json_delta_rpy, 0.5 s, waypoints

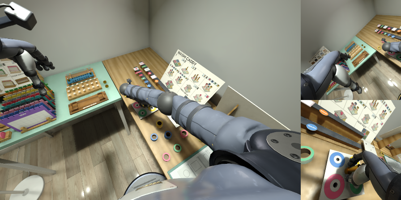R 596 -156 39, -1 0 -100, -20 -98 0, 30, tips 15 24 124, 24 69 125, 7 69 125, -10 42 63, -22 40 58. L 474 173 496, 0 0 -100, -100 0 0, 96, tips 15 12 123, 21 -106 124, 4 -106 125, -13 -107 122, -28 -104 102. Base. Head -20 52. Camera 121 -26 728, 58 -21 -79, -34 -94 0

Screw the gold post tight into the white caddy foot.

{"right": {"position": {"x": 0.1, "y": 0.4, "z": 0.1}, "rotation": {"roll": -0.1, "pitch": 0.0, "yaw": 31.5}, "thumb": {"thumb_x": 0.0, "thumb_y": -0.8, "thumb_z": 0.0}, "index": {"index_x": 0.0, "index_y": 0.1, "index_z": 0.0}, "middle": {"middle_x": -0.1, "middle_y": -0.6, "middle_z": 0.0}, "ring": {"ring_x": 0.0, "ring_y": -1.5, "ring_z": 2.3}, "little": {"little_x": 0.4, "little_y": -0.4, "little_z": 1.0}}, "left": {"position": {"x": -0.8, "y": 0.9, "z": 0.0}}, "head": {"pan": 0.1, "tilt": 0.0}}
